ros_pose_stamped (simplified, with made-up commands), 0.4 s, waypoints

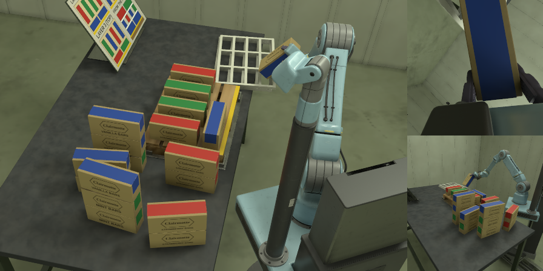R 693 -227 884, 87 -7 -48, 40 66 64, 57. Base. Camera -735 663 2072, 66 -24 -71, -31 -95 3
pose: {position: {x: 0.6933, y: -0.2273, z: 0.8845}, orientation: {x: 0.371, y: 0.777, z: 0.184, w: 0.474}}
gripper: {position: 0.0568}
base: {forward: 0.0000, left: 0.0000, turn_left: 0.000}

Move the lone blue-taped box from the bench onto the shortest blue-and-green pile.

pose: {position: {x: 0.6763, y: -0.1475, z: 0.9821}, orientation: {x: 0.425, y: 0.774, z: 0.201, w: 0.423}}
gripper: {position: 0.0475}
